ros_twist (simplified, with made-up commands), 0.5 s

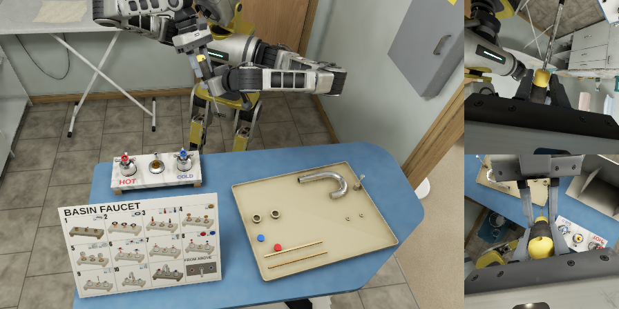R 341 65 428, 24 45 -86, 93 -35 8, 31. L 353 88 399, -39 -72 -56, 88 -48 0, 29. Base. Camera 1108 427 1040, -61 -20 -76, -36 93 5

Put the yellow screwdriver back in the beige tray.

right_twist: {linear: {x: 0.000, y: 0.000, z: -0.001}, angular: {x: 0.00, y: 0.00, z: 0.00}}
right_gripper: {position: 0.050}
left_twist: {linear: {x: 0.001, y: -0.001, z: 0.000}, angular: {x: 0.00, y: 0.00, z: 0.00}}
left_gripper: {position: 0.016}
cmd_vel: {linear: {x: 0.000, y: 0.000}, angular: {z: 0.000}}
